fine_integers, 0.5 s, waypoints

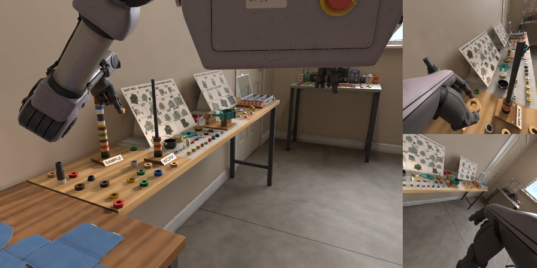R 465 -290 305, 0 0 -100, 100 0 0, 96, tips 15 -12 123, 26 105 124, 5 106 125, -16 106 122, -40 102 103. L 544 424 230, 9 -36 -93, -94 -34 4, 14, tips 14 -26 124, 22 -66 125, 5 -45 63, -12 -43 56, -28 -39 51. Base. Camera -470 116 445, 95 1 -30, 0 -100 -2
46465,-28971,30470,-22199,-22218,-11,9600,1500,-1204,12307,2592,10542,12444,500,10633,12533,-1610,10618,12174,-3972,10202,10319,54383,42447,22957,23480,-16418,4183,1430,1448,-2595,12435,2214,-6576,12533,500,-4474,6313,-1174,-4259,5612,-2754,-3922,5132,0,0,0

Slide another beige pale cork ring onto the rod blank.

46471,-29023,30477,-22199,-22219,-7,9600,1499,-1201,12307,2591,10539,12445,500,10631,12533,-1610,10615,12175,-3972,10200,10320,57549,37316,33304,22441,-17513,3929,0,1642,-3265,12317,2166,-5851,12405,500,-4474,6463,-1154,-4190,5661,-2771,-3947,5212,16,-2,3
